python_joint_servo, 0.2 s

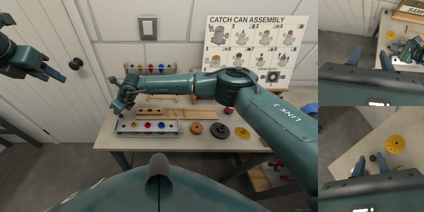R joints 85 -3 -99 74 -102 49 18, 489 192 60, 23 48 -85, 90 -44 0, 33. L joints 77 78 -50 120 -96 91 34, 442 347 263, 49 -4 -87, -10 -100 -1, 50. Torso joints 403. Base. Head 0 46. Camera 110 0 472, 70 0 -72, 0 -100 0
right.servo_j([1.488, -0.056, -1.733, 1.288, -1.774, 0.855, 0.308])
right.gripper.move(0.033)
left.servo_j([1.349, 1.356, -0.873, 2.094, -1.679, 1.594, 0.594])
left.gripper.move(0.050)
torso.move(0.403)
base.move(0.000, 0.000, 0.000)
head.move(0.000, 0.798)

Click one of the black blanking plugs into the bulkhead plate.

right.servo_j([1.475, -0.050, -1.732, 1.284, -1.767, 0.837, 0.266])
head.move(-0.002, 0.797)
